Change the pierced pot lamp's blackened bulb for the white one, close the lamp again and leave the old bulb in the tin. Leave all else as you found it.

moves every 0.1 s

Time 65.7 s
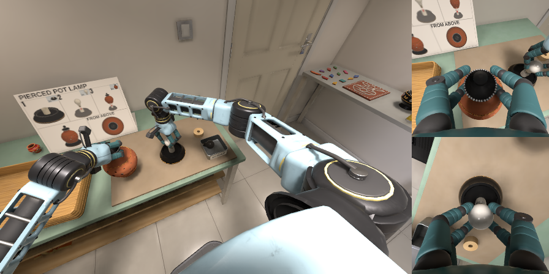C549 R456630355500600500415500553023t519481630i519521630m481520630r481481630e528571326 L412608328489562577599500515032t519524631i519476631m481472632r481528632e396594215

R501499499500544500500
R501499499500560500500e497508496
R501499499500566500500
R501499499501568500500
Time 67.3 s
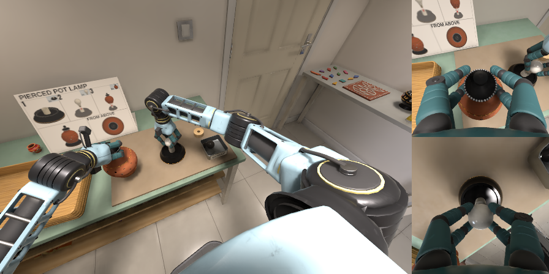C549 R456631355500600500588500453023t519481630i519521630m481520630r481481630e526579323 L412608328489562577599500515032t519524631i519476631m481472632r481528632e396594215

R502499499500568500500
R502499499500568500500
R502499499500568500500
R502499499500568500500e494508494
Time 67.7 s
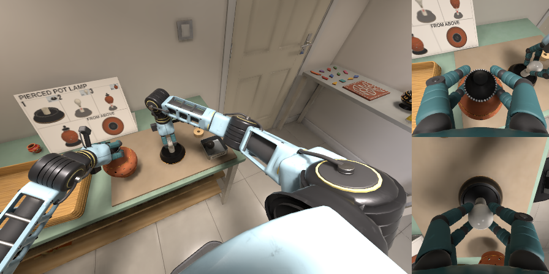C549 R456631355500600500528500404023t519481630i519521630m481520631r481481630e526581321 L412608328489562577599500515032t519524631i519476631m481472632r481528632e396594215

R502499499500568500500
R502499498500568500500
R502499498500568499500
R502499498500568499500
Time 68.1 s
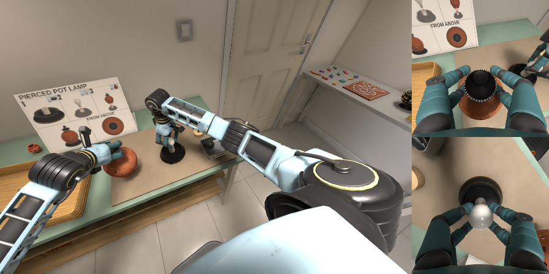C549 R456631355500600500451500413023t519481630i519521630m481520631r481481630e524584319 L412608328489562577599500515032t519524631i519476631m481472632r481528632e396594215

R502499498500568500500
R502499498500568500500e496503496
R502499498500568500500
R501499498500568500500
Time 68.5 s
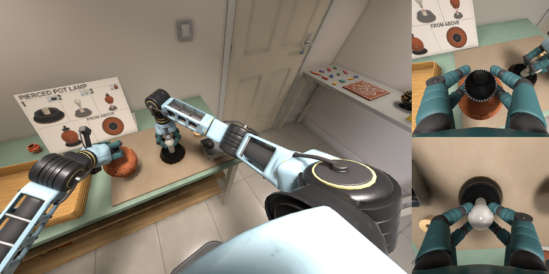C549 R456631355500600500403500475023t519481630i519521630m481520631r481481630e523586318 L412608328489562577599500515032t519524631i519476631m481472632r481528632e396595215

R501499498500565500500
R501499498500546500500
R501499498500525500500
hold
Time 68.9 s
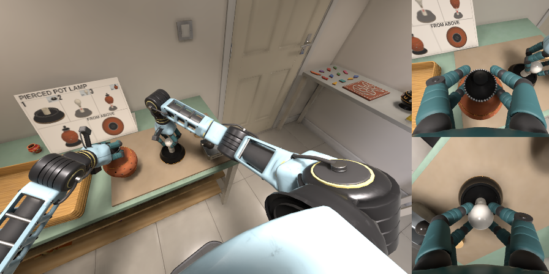C549 R456631355500600500403500525023t519481630i519521630m481520631r481481630e522588316 L412608328489562577599500515032t519524631i519476631m481472632r481528632e396595215

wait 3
Rt500507497i500488496m500488496r500511496
Rt500499500i500501500m500501500r500501500
Rt500498500i500502500m500502500r500498500
Rt500496500i500504500m500504500r500496500
R501499499t500496500i500504500m500504500r500496500
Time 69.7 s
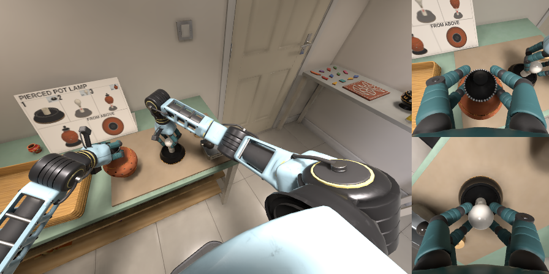C549 R456631355500600500403500526028t519479630i519524631m481522631r481479631e522588316 L412608328489562577599500515032t519524631i519476631m481472632r481528632e396595215

hold
Ri500501500r500498500
Rt500498500r500498500
R501499499500488500500m500501500r500498500
R501499499500466500500r500498500
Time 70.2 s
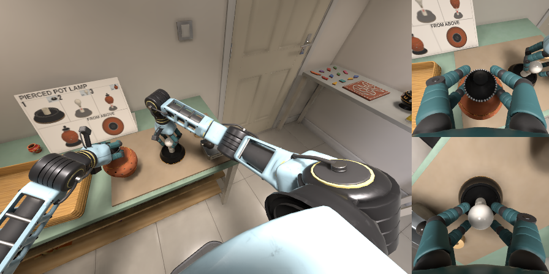C549 R456631355500600500403500523035t519475630i519526631m481526631r481475631e522588316 L412608328489562577599500515032t519524631i519476631m481472632r481528632e396595215

R501499499500447500500
R501499499500436500500
R502499499500433500500t500499500i500501500
R501499499500432500500
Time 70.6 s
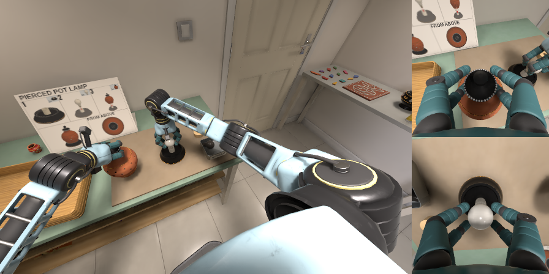C549 R456631355500600500410500457035t519474630i519526631m481526631r481474631e524585319 L412608328489562577599500515032t519524631i519476631m481472632r481528632e396595215

R501499499500432500500e501493505
R501499499500432500500
R501499499500432500500
R501499499500432500500
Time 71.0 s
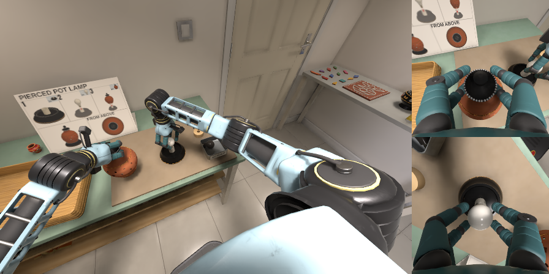C549 R456631355500600500468500405037t519473630i519527631m481526631r481474631e525583321 L412608328489562577599500515032t519524631i519476631m481472632r481528632e396594215

R501499499500432500500
R501499499500432500500
R501498499500432500500
R502499499500432500500
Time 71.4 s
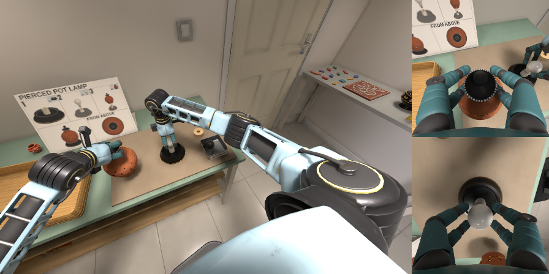C549 R456631355500600500546500411037t519473630i519527631m481526631r481474631e526579323 L412608328489562577599500515032t519524631i519476631m481472632r481528632e396594215

R501499499500432500500
R501499499500432500500e499495502
R501499499500432500500
R501499499500432500500
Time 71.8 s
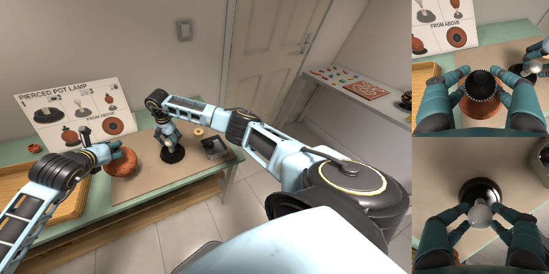C549 R456631355500600500596500471037t519473630i519527631m481526631r481474631e526577324 L412608328489562577599500515032t519524631i519476631m481472632r481528632e396594215

R501499499500432500500
R501499499500432500500
R501499499500432500500
R501499498500432500500
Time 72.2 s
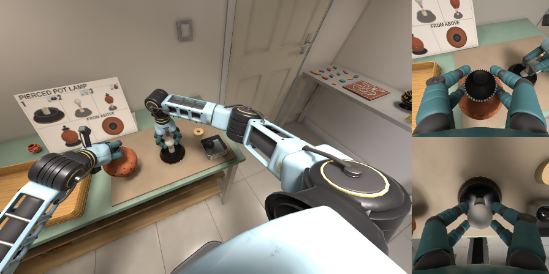C549 R456631355500600500587499549037t519473630i519527631m481526631r481474631e527575325 L412608328489562577599500515032t519524631i519476631m481472632r481528632e396594215

R501499499500432500500
R501499499499432500500
R501499499499432500500
R501499499500432500500
